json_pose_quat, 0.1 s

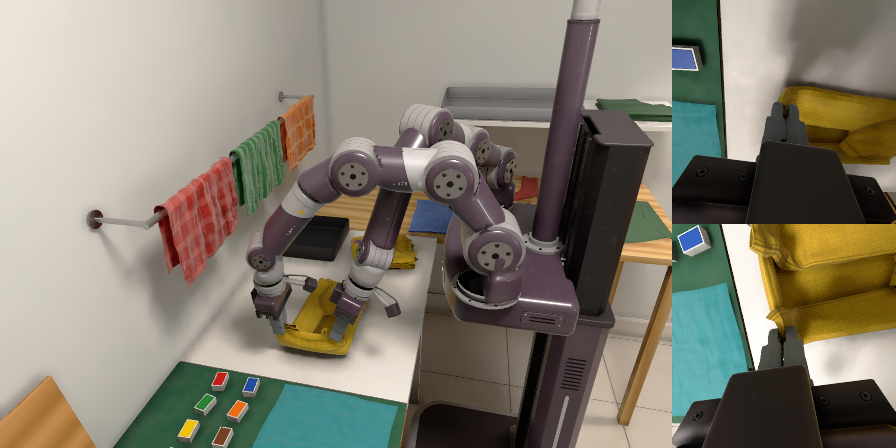R 367 212 845, 38 12 -92, -1 -99 -13, 7. L 503 217 842, -1 -11 -99, 0 -99 11, 5. Base. Camera 114 988 1565, 26 -84 -48, -96 -27 -5
{"right": {"position": [0.367, 0.212, 0.845], "rotation": [0.066, -0.979, 0.016, -0.191], "gripper": 0.007}, "left": {"position": [0.503, 0.217, 0.842], "rotation": [0.056, 0.998, -0.001, -0.003], "gripper": 0.005}, "base": [0.000, 0.000, 0.000]}

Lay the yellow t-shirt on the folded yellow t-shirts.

{"right": {"position": [0.366, 0.188, 0.865], "rotation": [0.091, -0.977, 0.021, -0.190]}, "left": {"position": [0.503, 0.195, 0.863], "rotation": [0.059, 0.998, -0.001, -0.003], "gripper": 0.000}}
